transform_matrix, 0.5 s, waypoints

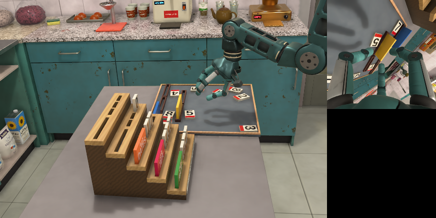R 487 -60 104, 65 20 -74, 72 17 68, 46, tips 0 -31 152, 27 15 152, -27 16 152. Base. Camera 179 1066 644, 34 -82 -46, -93 -35 -6
matrix: -0.261 0.717 0.647 0.487 0.965 0.171 0.199 -0.060 0.032 0.676 -0.737 0.104; gripper: 0.046; thumb: 0.000 -0.031 0.152; index: 0.027 0.015 0.152; middle: -0.027 0.016 0.152
base: 0.000 0.000 0.000

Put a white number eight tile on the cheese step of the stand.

matrix: 0.589 0.612 0.528 0.457 0.768 -0.627 -0.131 -0.144 0.251 0.483 -0.839 0.083; index: 0.027 0.016 0.152
